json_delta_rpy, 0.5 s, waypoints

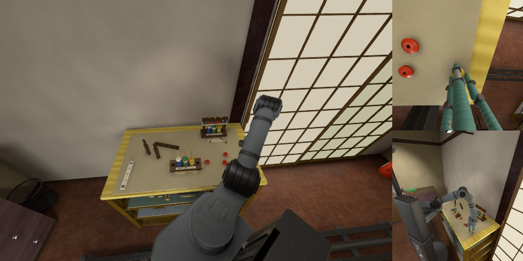R 213 -506 33, 0 0 -100, 22 -98 0, 32. Base. Camera 2 115 866, 54 -46 -70, -65 -76 0

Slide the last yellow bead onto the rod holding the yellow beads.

{"arm": {"position": {"x": 34.0, "y": 49.9, "z": 76.4}, "rotation": {"roll": 0.0, "pitch": 0.2, "yaw": -0.1}, "grip": 0.01}, "base": {"forward": 0.0, "left": -0.1, "turn_left": 0.0}}
